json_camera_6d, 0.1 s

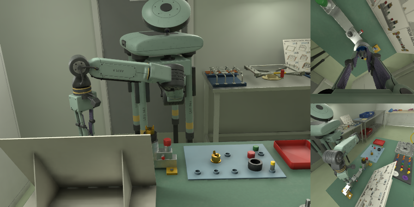R -249 103 1028, 4 95 32, -65 27 -71, 23. Base. Camera 1425, -5 -95 -32
{"arm": {"position": [-0.249, 0.103, 1.028], "rotation": [0.756, 0.179, -0.629, -0.653, 0.269, -0.708], "gripper": 0.023}, "base": [0.000, 0.000, 0.000]}

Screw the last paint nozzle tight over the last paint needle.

{"arm": {"position": [-0.249, 0.104, 1.028], "rotation": [0.621, 0.226, -0.750, -0.783, 0.231, -0.578], "gripper": 0.014}, "base": [0.000, 0.000, 0.000]}
